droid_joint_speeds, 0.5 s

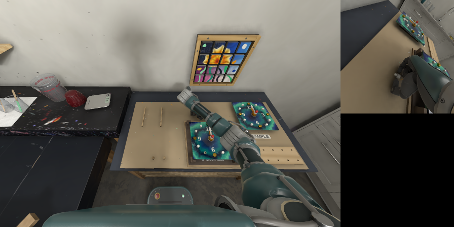R joints 46 20 -56 69 18 -112 128, 574 -190 807, 1 0 -100, -9 -100 -1, 12, tips 18 27 106, 18 65 107, 7 43 75, -10 40 66, -21 39 59. Torso joints 745. Base. Head 0 54. Camera 126 -3 1457, 59 0 -81, 0 -100 0

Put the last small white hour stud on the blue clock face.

[0.00, 0.01, 0.00, 0.02, 0.00, -0.01, 0.00, 0.95, 0.000, 0.011, 0.001, 0.001, -0.008, 0.002, 0.000, 0.000, 0.000, 0.000, 0.000, 0.000, 0.000, 0.000, 0.000, 0.000, 0.000, 0.000, 0.000, 0.00, 0.00]
